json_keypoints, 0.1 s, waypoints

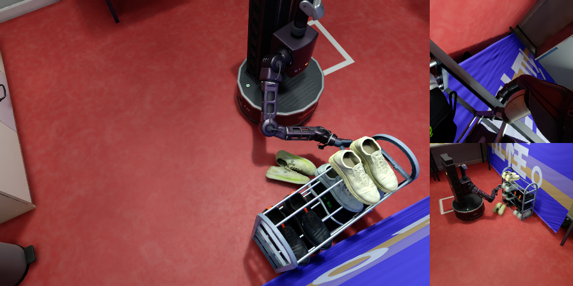R 624 -95 327, 96 -27 3, 27 96 0, 10, tips 14 27 105, 20 49 105, 4 50 104, -10 50 102, -23 47 92. Base. Camera 727 -904 1743, -38 20 -90, 59 80 -7
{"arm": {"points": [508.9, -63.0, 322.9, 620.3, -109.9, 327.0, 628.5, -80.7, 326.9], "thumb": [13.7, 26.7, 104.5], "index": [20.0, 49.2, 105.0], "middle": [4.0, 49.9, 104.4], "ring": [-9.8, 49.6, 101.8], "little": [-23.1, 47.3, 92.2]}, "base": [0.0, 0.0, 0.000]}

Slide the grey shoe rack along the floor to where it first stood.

{"arm": {"points": [518.8, -52.2, 321.1, 632.2, -92.4, 325.6, 637.3, -73.0, 325.6], "thumb": [17.7, 63.6, 83.6], "index": [16.7, 31.6, 96.6], "middle": [3.7, 42.1, 101.1], "ring": [-9.6, 46.5, 100.7], "little": [-23.1, 47.2, 92.2]}, "base": [-0.2, -0.4, 0.000]}
